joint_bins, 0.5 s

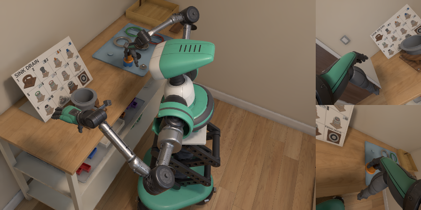R joints 22 123 26 141 -76 88 -80, 378 -255 192, -6 5 -100, 72 -69 -8, 96, tips 16 -12 123, 21 87 125, 3 114 124, -13 101 122, -28 105 102. L joints 116 91 -69 116 99 -61 6, 517 328 271, 32 -13 -94, -87 35 -34, 96, tips 15 12 123, 21 -106 124, 4 -106 125, -13 -107 122, -28 -104 102. Torso joints 139. Base. Camera 118 1066 1235, 4 -69 -72, -98 -15 10

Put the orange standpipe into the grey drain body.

97 148 168 116 138 89 84 255 128 128 128 128 128 128 128 128 128 128 128 128 128 128 128 128 128 128 128 128 128 128 255 128 128 128 128 128 128 128 128 128 128 128 128 128 128 128 128 128 128 128
